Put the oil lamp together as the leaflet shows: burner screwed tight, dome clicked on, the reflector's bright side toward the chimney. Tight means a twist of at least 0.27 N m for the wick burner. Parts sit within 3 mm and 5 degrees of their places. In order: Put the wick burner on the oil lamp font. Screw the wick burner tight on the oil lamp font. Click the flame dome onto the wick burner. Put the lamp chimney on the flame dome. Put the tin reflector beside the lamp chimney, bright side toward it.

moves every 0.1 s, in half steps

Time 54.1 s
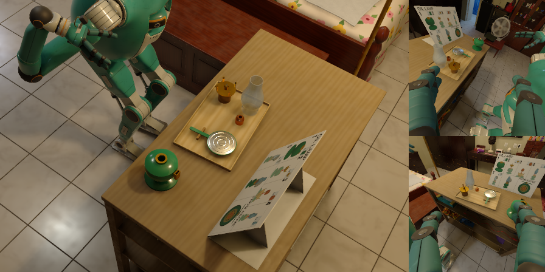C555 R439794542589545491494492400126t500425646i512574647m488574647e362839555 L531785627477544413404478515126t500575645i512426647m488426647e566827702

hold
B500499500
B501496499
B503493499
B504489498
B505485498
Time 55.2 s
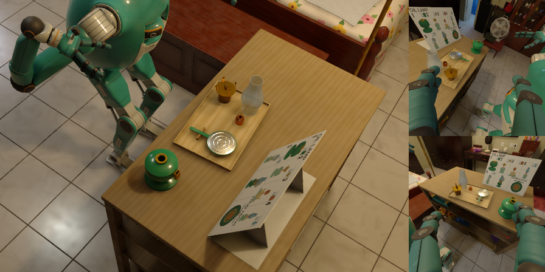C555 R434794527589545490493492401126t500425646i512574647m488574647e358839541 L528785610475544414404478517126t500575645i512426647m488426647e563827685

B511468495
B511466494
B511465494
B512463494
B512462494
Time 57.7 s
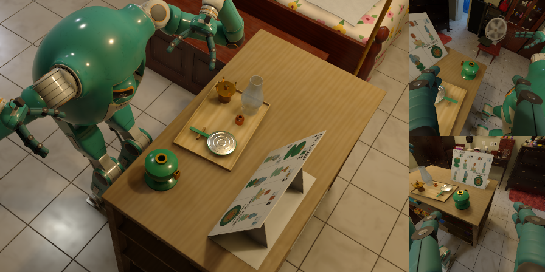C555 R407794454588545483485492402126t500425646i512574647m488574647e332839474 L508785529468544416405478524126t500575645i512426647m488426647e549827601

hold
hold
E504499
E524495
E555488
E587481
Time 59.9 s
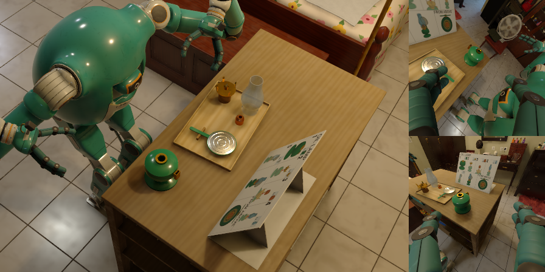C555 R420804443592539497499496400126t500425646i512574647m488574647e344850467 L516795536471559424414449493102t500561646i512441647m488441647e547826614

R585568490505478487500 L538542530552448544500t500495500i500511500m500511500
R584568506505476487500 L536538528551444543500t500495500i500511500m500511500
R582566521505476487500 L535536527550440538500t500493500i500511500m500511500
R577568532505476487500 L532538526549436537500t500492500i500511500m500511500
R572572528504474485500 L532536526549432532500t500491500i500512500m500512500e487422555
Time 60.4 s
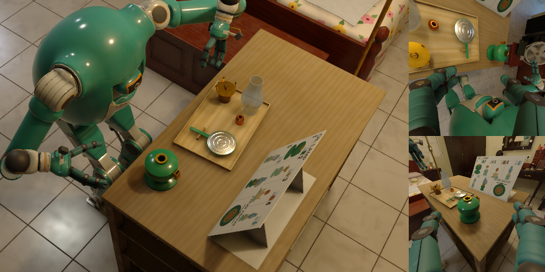C555 R442823446594526521521500402126t500425646i512574647m488574647e361867471 L526806544479581445460441430076t500551646i512458647m488458647e546813628

R567578520505472482500 L532536526546430529500t500491500i500512500m500512500e484418547
R562584516506472484500 L532536526545426523500t500491500i500512500m500512500e489436530
R558588518505474487500 L534538525542424519500t500492500i500512500m500512500
R554584519504480488500 L535540527542424515500t500489500i500511500m500511500
R548570518503486491500 L534540528538424510500t500488500i500506500m500506500
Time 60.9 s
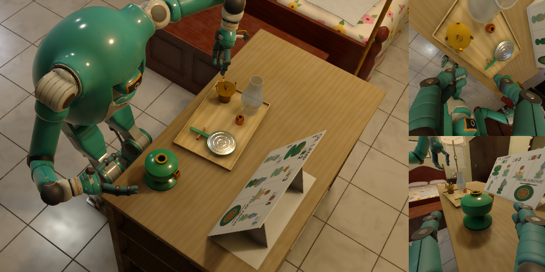C555 R459845452589510544544500410126t500425646i512574647m488574647e378878483 L535817552489595471530476408046t500538646i512475647m488475647e543797635

R537544516504490495500 L535542530535424505500t500488500i500505500m500505500
R528522512 L536544528534426501500t500487500e501476497
R516508509500498500500 L532548526529432497500t500493498i500507498m500507498e501484497
R507502503 L526550521524442496500t500496500i500501500m500501500e503496493
L513544513515462497500t500498500e504510492
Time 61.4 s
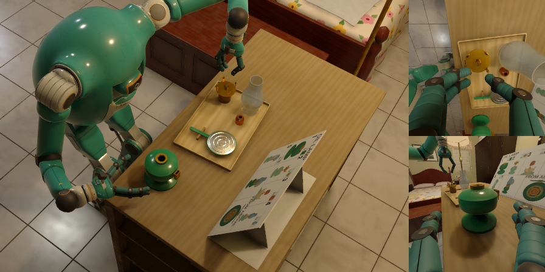C555 R465851455587507549549500413126t500425646i512574647m488574647e383880486 L544830560498600496582499442024t500523645i512482646m488482646e544793634

L505530504508478497500e504512492
L500520500505490497500e504508495
L500508500503496498500i500499500m500499500
L499502498500498500500
R501500502
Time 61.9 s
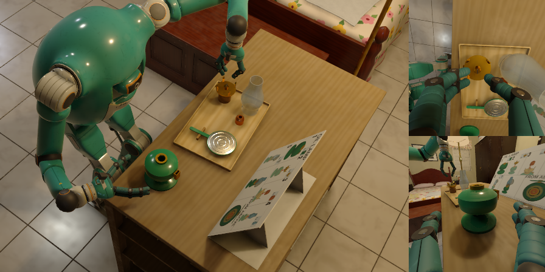C555 R465851454587507549549500413126t500425646i512574647m488574647e383880486 L545835560500600500588500452025t500522646i512480647m488480647e544794633

L500500500
hold
hold
R517502508 L498516494
R537502516 L498532487
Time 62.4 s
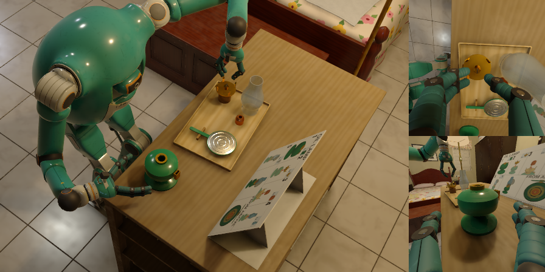C555 R468852456587507549549500413126t500425646i512574647m488574647e384880486 L545837559500600500588500452025t500522646i512480647m488480647e544795633

R554504526 L498546487
R560504531 L499550491500498500500
R555504530 L499544496
R547502526t500504500i500496500m500496500 L499536498t500499500i500501500m500501500
R535502520t500512500i500488500m500488500e526506514 L500528500t500493498i500505499m500505499
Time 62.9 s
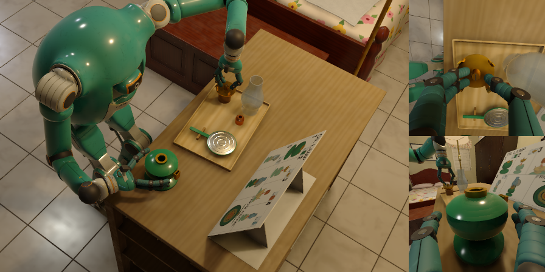C555 R482853463587507549549500413126t500427646i512571647m488571647e392882489 L545848558500600500588500453024t500521646i512480647m488480647e545801631

R523502513 L498522501t500497500i500503500m500503500
R513502508t500510499i500490499m500490499 L500512500t500492497i500506498m500506498
Rt500501501i500501500m500501500 Lt500501500i500500501m500500501
Rt500507503i500495502m500495502 L500500500i500499500m500499500
Rt500516505i500487504m500487504 Lt500499502i500502501m500502501
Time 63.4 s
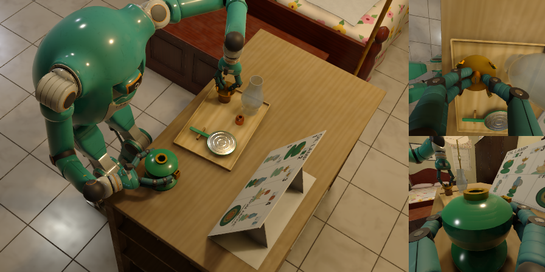C555 R484853465587507549549500413111t500436647i512564647m488563647e395882491 L545850558500600500588500453017t500518645i512483647m488483646e545802632

Rt500521503i500482503m500483503 Li500505500m500505500
Lt500496500
Rt500522501i500480501m500481501 Lt500494500i500506500m500505500
Rt500522501 Lt500494500i500501500m500505500
Lt500496499i500503499m500503499
Lt500489494i500510495m500509495
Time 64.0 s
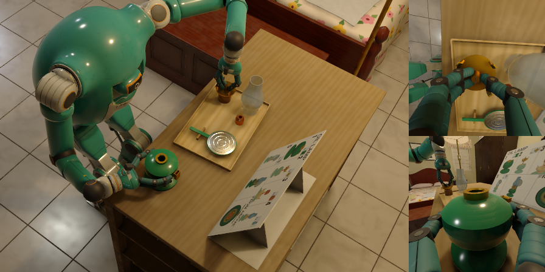C555 R485853465587507549549500413108t500437647i512562647m488562647e395882491 L545850557500600500588500453010t500514647i512486648m488488648e545802632

Lt500481490i500516493m500515493
Lt500479489i500517492m500516492
Li500517493
Lm500514494
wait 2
L500480500
L499456498
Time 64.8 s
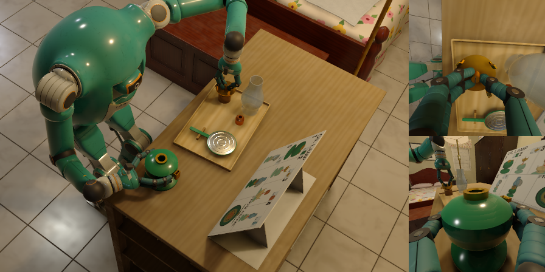C555 R485853465587507549549500413108t500437646i512562647m488562647e395882491 L545849558500600500588500453006t500513645i512488646m488490646e545801632

L497426492
L489406481500502500500e513458469
L470412453i500520491m500509496e523448441
L452430423500502500500t500483491i500523489m500502500e528446410
L442442409500504500500i500527487m500496503e524440394
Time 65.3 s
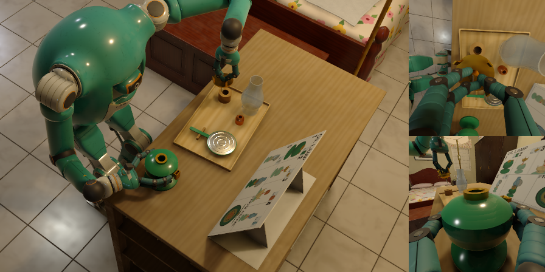C555 R485853465587507549549500413108t500437646i512562647m488562647e395883491 L538828548500600500587500451000t500509643i512484648m488501641e550790619

L439444404500504500500t500485492i500526487m500495503e515436388
L439448404500504500500i500524488m500494503e505436387
Re500498500 L439454401500504500500e495444387
L438462399500504500500e486458381
L436470399499506498500e478458389
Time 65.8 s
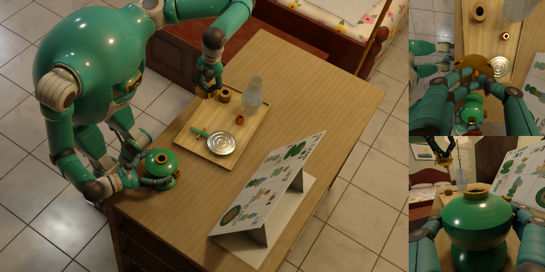C555 R485853465587507549549500413108t500437646i512562647m488562647e395882491 L522815521500600501585501448000t500508643i512484648m488501641e550775587

L434480397497506499500i500525488m500493504e467460392
L434490397
L434504397498504501500
L433512395
L434520397497504499500
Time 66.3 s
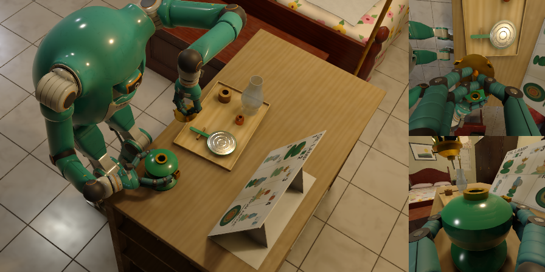C555 R485853465587507549549500413108t500437646i512562647m488562647e395882491 L504814493500600501583501445000t500508643i512484648m488501642e539769557

L436526399499504498500m500492505
L439528404499504498500
L445526412498504501500
L459520433
L473514458i500525487m500491504
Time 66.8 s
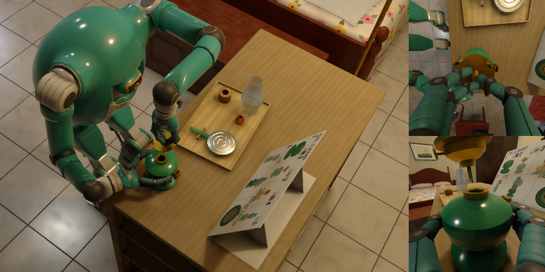C555 R485853465587507549549500413108t500437646i512562647m488562647e395882491 L488821468500600501582501442000t500508643i512484648m488501642e522772534

L487506477
L495502489
Lt500486493m500490505
hold
hold
Li500526487m500489505
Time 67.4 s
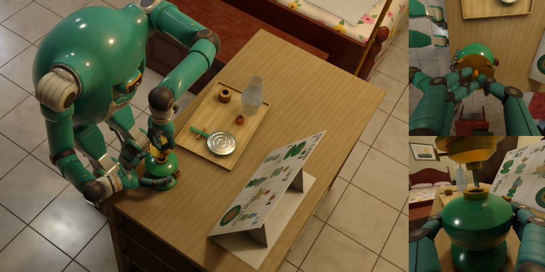C555 R485853465587507549549500413108t500437646i512562647m488562647e395882491 L486821465500600500581500442000t500508643i512484648m488500643e519773532

hold
hold
L505512497505502511500
L509526492509502523500
L507532493507500517500
L502528499
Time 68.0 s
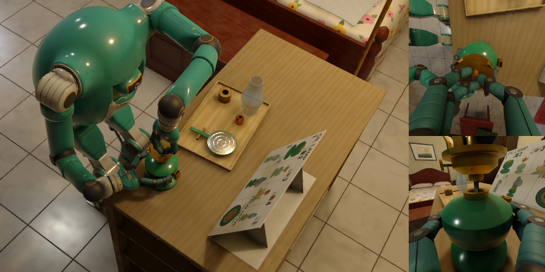C555 R485853465587507549549500413108t500437646i512562647m488561647e395882491 L488826464489599504581512442000t500508643i512484648m488500643e520778531

L498524501
L500520500
L500512500
Rt500521502i500480503
hold
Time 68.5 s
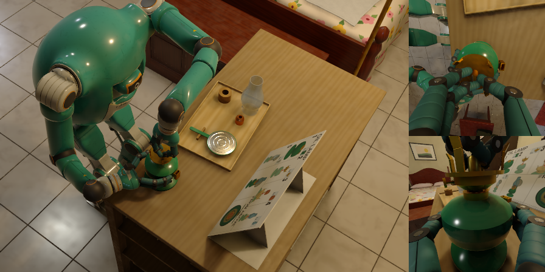C555 R485853465587507549549500413108t500437646i512562647m488562647e395882491 L487830464489599504581511442000t500508644i512484648m488500643e521780531

hold
L498500497501538502500
L495500496501578502500
L492500496500602500500t500488494
L491500497500612500500
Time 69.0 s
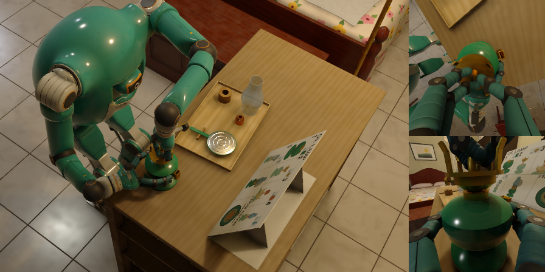C555 R485853465587507549549500413108t500437646i512562647m488562647e395882491 L486830464493599510535512407000t500508644i512483648m488500643e517781528

L490500500500618500500
L488500501501618502500
L491500501501608502500
L492500503500590500500t500491496i500520491m500492504e493482500
L497498502500554500500t500497499i500507498m500498502e495474503
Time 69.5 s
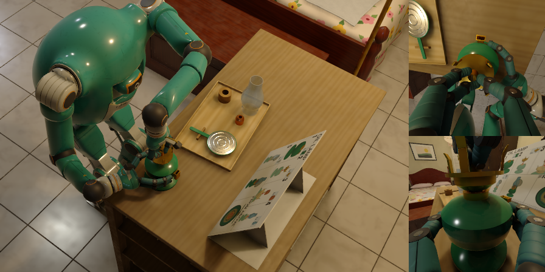C555 R484853465587507549549500413108t500437646i512562647m488561647e395882491 L485830464505599511445512418000t500508644i512483648m488500643e512780525

L498496501500520500500t500501500i500499500m500499500
L500488500495504503500t500502500i500498500m500497500
L501480502489500505500t500503500i500498500m500496500
L501472502485498506500t500504500i500498499m500495500
L501472502485492506500t500513501i500491499m500481503
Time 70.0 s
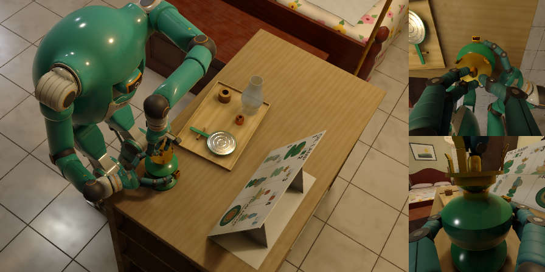C555 R484853465587507549549500413108t500437646i512562647m488561647e394882491 L484826464501600503442503419008t500512644i512479648m488496643e516776528

L504484502491462504500t500522501i500484498m500474503
L506496501496428501500t500528501i500478499m500469503
L506500501499402498500t500529500i500475499m500468501
L505500504500388500500t500523500i500481500m500473501
L506500505500382500500
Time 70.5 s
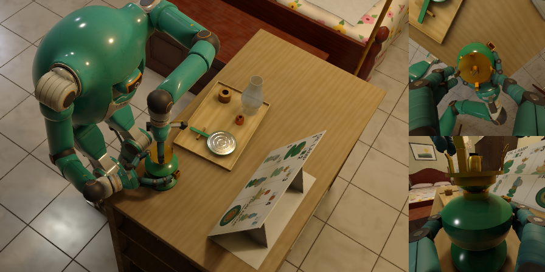C555 R484853465587507549549500413108t500437646i512562647m488561647e394882491 L486824465500600500518500402080t500549645i512450647m488453647e519774531

L503500505499382498500
L501500504499392498500
L498500504500410500500
L499502503500446500500
L500504500
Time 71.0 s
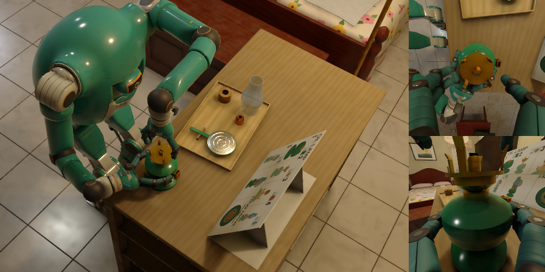C555 R484853465587507549549500413108t500437646i512562647m488561647e394882491 L486825466500600500581500441088t500553645i512448647m488448647e519771532

L500508500
L500510500500500500500
L500510500
L500512500
L500514500
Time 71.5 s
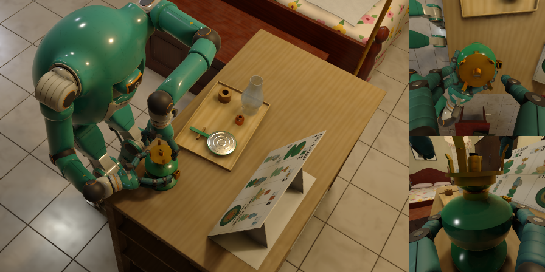C555 R484853465587507549549500413108t500437646i512562647m488561647e394882491 L486827466500600500581500441088t500553645i512448647m488448647e519772532

L501514502
L500512500
L500512500
L498512501
L500512500
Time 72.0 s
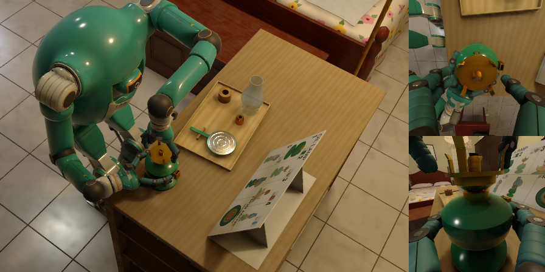C555 R484853465587507549549500413108t500437646i512562647m488561647e394882491 L486831466500600500581500441088t500553645i512448647m488448647e520774532

L500510500
L500510500
L500508500
L500508500t500494500i500503500m500503500
L500506500t500486500i500511500m500511500
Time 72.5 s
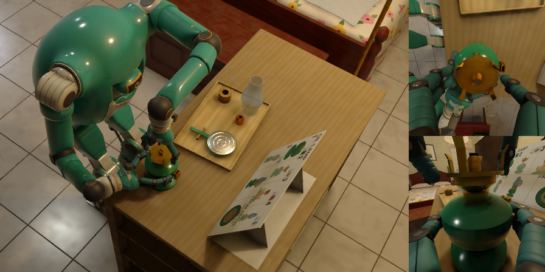C555 R484853465587507549549500413108t500437646i512562647m488561647e394882491 L486833466500600500581500441084t500550645i512449647m488449647e520775532

L500506500
Lt500492500i500511500m500511500
Lt500500501i500500499m500500499
Lt500491500i500506500m500506500
Lt500482498i500512499m500511499
L501502502500504500500t500479497i500514499m500513499
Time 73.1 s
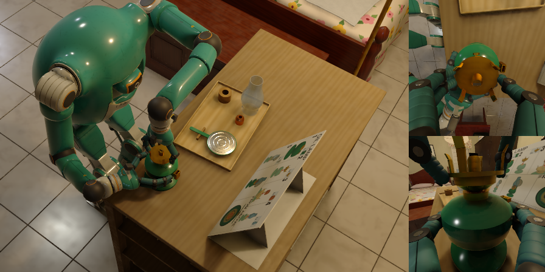C555 R484853465587507549549500413108t500437646i512562647m488561647e394882491 L486834466500600500581500441071t500545646i512456647m488457647e520775532

L501502502500526500500m500513499
L499500503501554502500t500474495i500520497m500519497
L499500503501584502500m500520497
L501502502501608502500
L501502502503618501500
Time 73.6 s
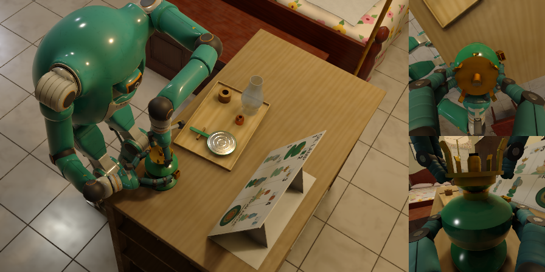C555 R484853465587507549549500413108t500437646i512562647m488561647e394882491 L486834466500600500535500406070t500544646i512457646m488458647e521778532

L501500502502620499500
L503500501500620500500
L503500501501620502500
L503500501503618501500
L502500499503618501500
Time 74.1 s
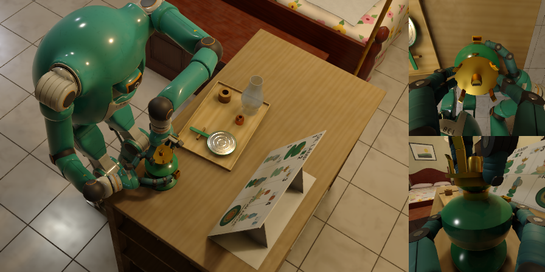C555 R484853465587507549549500413108t500437646i512562647m488561647e394882491 L486834466500600500431500428070t500544645i512457647m488458647e521781531

L502500499501620502500
L503500498500620500500
L503500498500620500500
L501500497500620500500
L501500497500618500500
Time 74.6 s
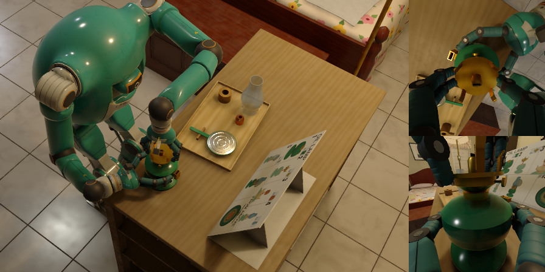C555 R485853465587507548549500413108t500437646i512562647m488561647e395882491 L486834466500600500405500531070t500544645i512457646m488458647e522784531

L501500497500616500500
L499500496500596500500
L499500496500570500500t500481498i500515499m500514499
L499500496500538500500t500493500i500505500m500505500
L499498498500514500500t500501500i500499500m500499500
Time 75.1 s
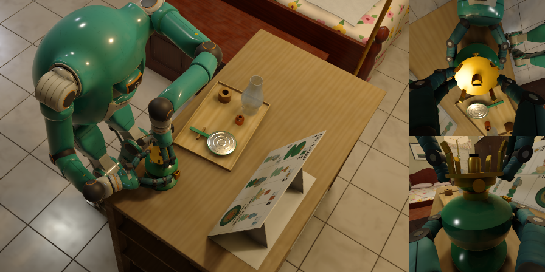C555 R485853465587507549549500413108t500437646i512562647m488561647e394882491 L486834466500600500452500588071t500545646i512457646m488458647e521785531

L499496498t500501500i500497500m500497500
L499494498500496500500t500502500i500496500m500496500
L499492498500480500500t500503500i500495500m500495500
L500492500499456498500t500507500i500493500m500492500
L500494500499424498500m500494500
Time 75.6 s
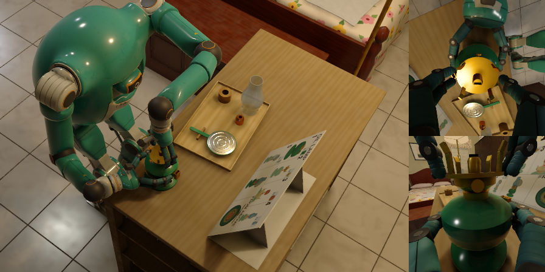C555 R484853465587507549549500413108t500437646i512562647m488561647e394882491 L486833465500600500440500580081t500550646i512451647m488452647e521784530

L500496500499398498500t500503500
L501498502498386501500
L501498502498382501500
L501500502499382498500
L500500500499382498500
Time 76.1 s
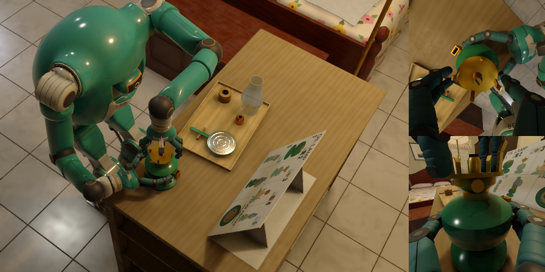C555 R484853465587507549549500413108t500437646i512562647m488561647e394882491 L486832466500600500401500488088t500553646i512448647m488448647e521782531

Rt500521502m500481502 L498500501500382500500
L498500501500382500500
L500500500499382498500e497484499
Re502506496 L500500500499382498500
L498500501499382498500
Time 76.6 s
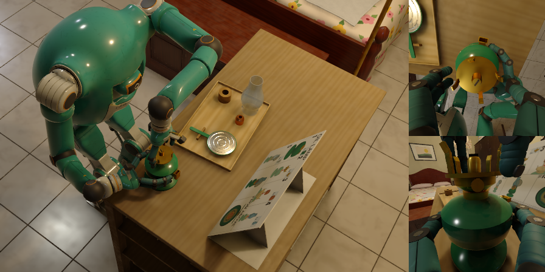C555 R484853465587507549549500413108t500436646i512562647m488561647e395883491 L486832466500600500466500406088t500553646i512448647m488448647e521779532

L500496500499382498500
L500504500500380500500
L500498500498380501500
L498500501499382498500
L500500500499382498500
